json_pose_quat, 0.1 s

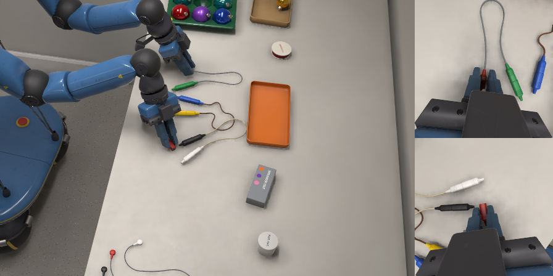R 717 -195 19, 38 -33 -86, -66 -75 0, 14. L 704 76 17, 50 3 -86, 7 -100 0, 17. Camera 949 -1210 1398, -8 60 -79, 97 22 7
{"right": {"position": [0.717, -0.195, 0.019], "rotation": [0.092, 0.904, -0.339, 0.244], "gripper": 0.014}, "left": {"position": [0.704, 0.076, 0.017], "rotation": [0.008, -0.965, -0.032, -0.260], "gripper": 0.017}}

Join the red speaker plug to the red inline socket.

{"right": {"gripper": 0.000}, "left": {"rotation": [0.007, -0.965, -0.032, -0.260], "gripper": 0.000}}
